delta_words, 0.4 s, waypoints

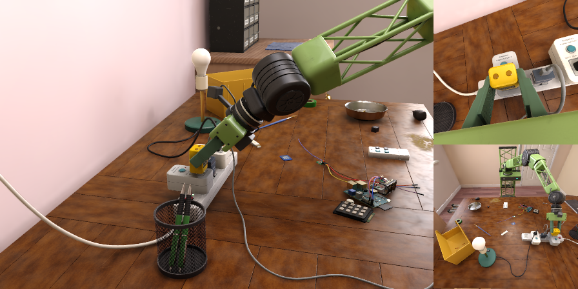R -47 355 816, -67 71 21, 31 0 95, 37. Base. Camera 453, -1 37 93, 100 2 0

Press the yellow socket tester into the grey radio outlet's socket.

R down 25 tipright 2 close 37 B500500500
